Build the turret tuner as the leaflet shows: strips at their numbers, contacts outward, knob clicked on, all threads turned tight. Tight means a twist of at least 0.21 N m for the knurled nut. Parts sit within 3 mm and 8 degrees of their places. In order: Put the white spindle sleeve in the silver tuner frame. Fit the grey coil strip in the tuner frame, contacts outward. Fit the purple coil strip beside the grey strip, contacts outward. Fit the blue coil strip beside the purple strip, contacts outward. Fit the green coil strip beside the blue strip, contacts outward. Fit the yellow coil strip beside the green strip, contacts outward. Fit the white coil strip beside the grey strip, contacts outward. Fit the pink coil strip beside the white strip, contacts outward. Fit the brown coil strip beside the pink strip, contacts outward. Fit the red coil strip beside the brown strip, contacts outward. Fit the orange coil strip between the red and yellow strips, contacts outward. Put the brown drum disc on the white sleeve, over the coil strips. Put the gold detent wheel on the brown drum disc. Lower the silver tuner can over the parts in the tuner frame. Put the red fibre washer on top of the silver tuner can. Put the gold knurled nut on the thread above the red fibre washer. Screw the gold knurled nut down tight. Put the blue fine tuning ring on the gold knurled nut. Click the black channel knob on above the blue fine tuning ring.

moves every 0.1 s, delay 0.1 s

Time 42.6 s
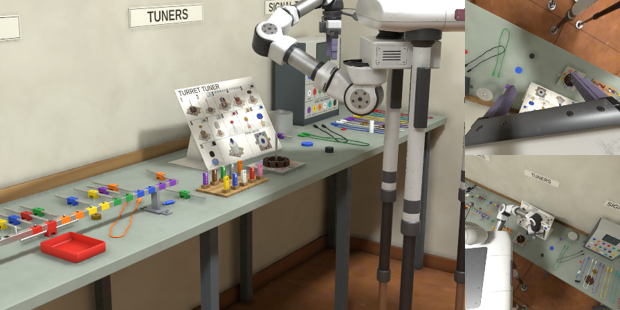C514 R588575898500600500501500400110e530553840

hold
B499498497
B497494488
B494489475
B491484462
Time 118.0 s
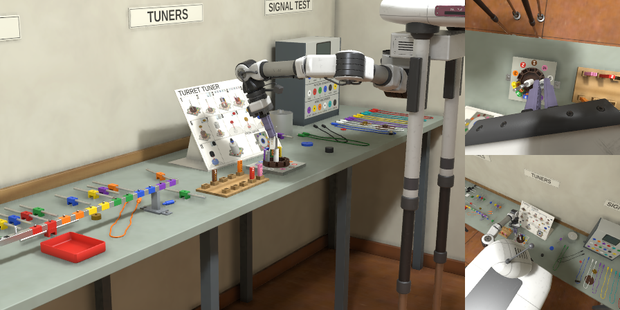C514 R535637848535593488469500405008e590571806

R501524503
R500513501
R500505500
hold
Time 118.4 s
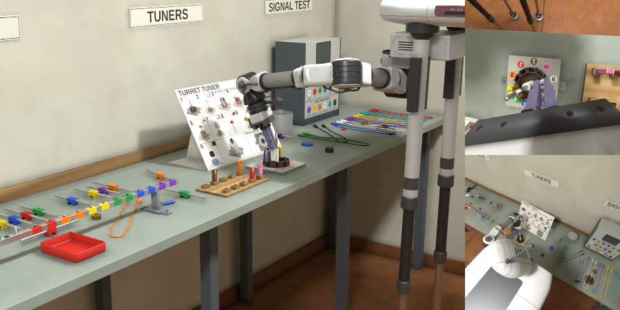C514 R536646849536593488467500406008e588576806

hold
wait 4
R500501500
R500503500
R500504500
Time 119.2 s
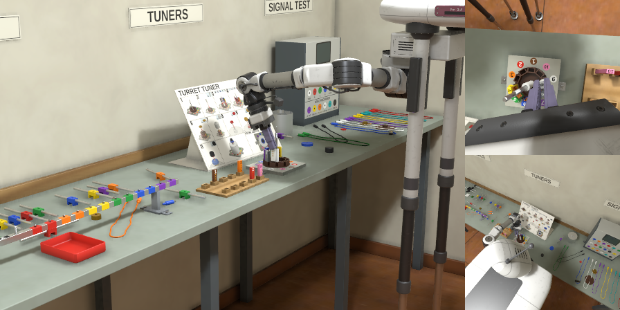C514 R536646849536593488467500406008e588576805

R500505500
R500505500
R500505500
R500505500
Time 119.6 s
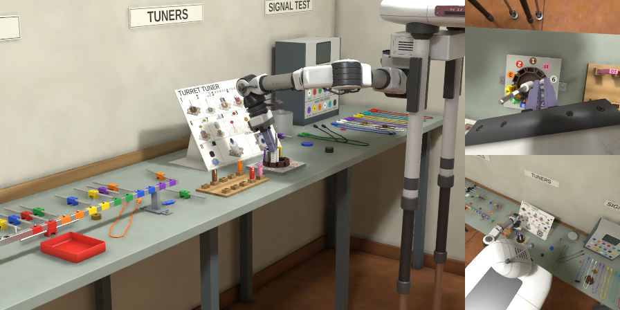C514 R536648849536593488467500406008e588577805

R500505500
R500505500
R500504500
hold
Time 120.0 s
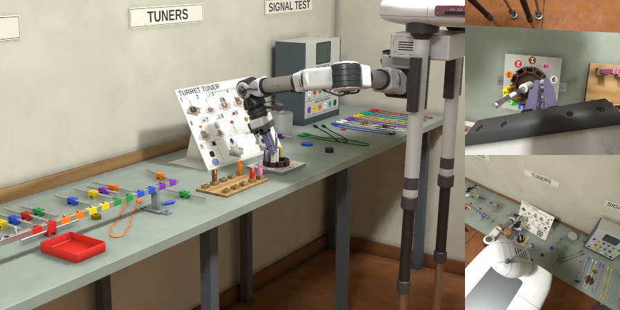C514 R536650849536593488467500406008e587578805

hold
hold
R500500500500500500509
hold
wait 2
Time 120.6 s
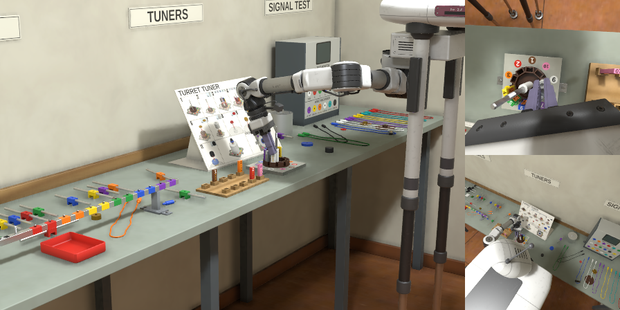C514 R536650849536593488467500406015e587579805

hold
hold
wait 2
R499484498500499500500
R498469495500495500503
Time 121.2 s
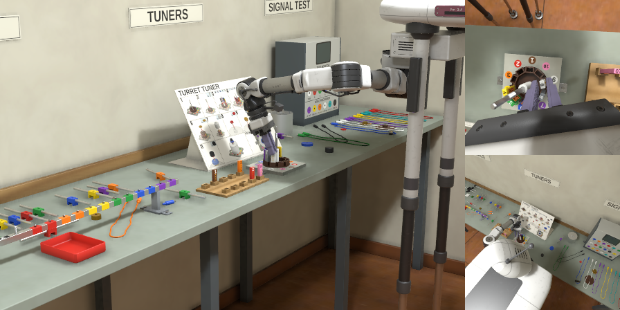C514 R536650849536593488467500406017e587579805

R494464483500481501500
R490468471500468500504
R486478461500458500500
R484487458500454500503e514496491
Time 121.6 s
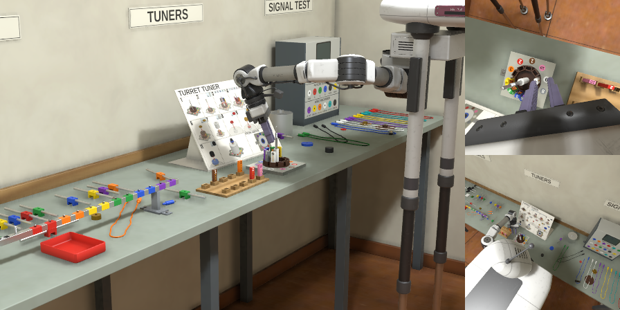C514 R533637842537593497492500400021e592573803

R485494457500452500500
R485498458500453500500
R487512462500458500500
R489526470500466500500
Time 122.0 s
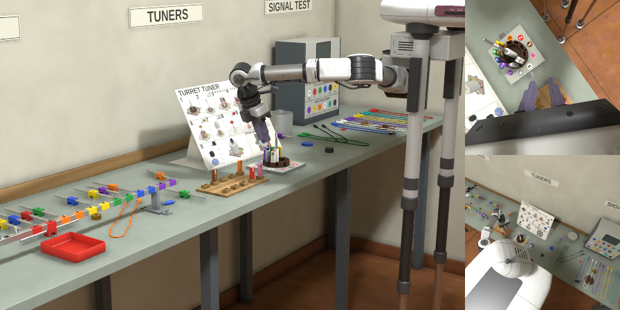C514 R527633824531593521557500418024e598573799

R493531482500480500500
R497526494
R500515500
R500505500
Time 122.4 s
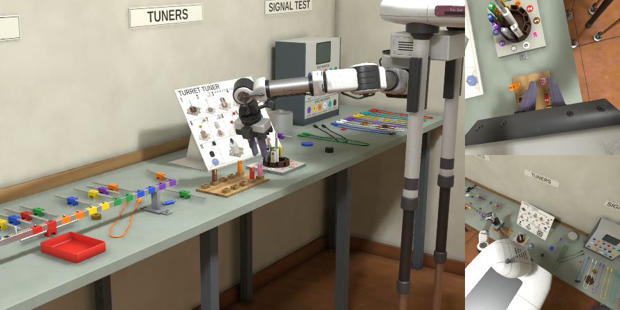C514 R524644816522593530581500441024e600580796

hold
R500500500500500500500
hold
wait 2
R500507502500500500496
